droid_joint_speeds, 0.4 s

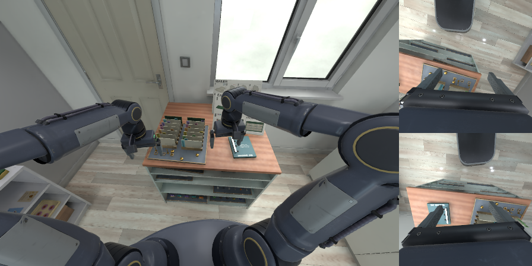R joints -11 13 7 99 -21 76 25, 409 -174 318, 0 0 -100, 0 100 0, 110. L joints -17 14 0 101 -20 72 24, 411 169 300, 0 0 -100, 0 100 0, 110. Torso joints 574. Base. Head -8 45. Camera 50 -11 770, 70 -9 -71, -13 -99 0

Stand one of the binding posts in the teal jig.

[0.00, 0.00, 0.00, 0.00, 0.00, 0.00, 0.00, 0.00, 0.00, 0.00, 0.00, 0.00, 0.00, 0.00, 0.00, 0.00, 0.000, 0.225, -0.023, 0.547, 0.00, 0.00]
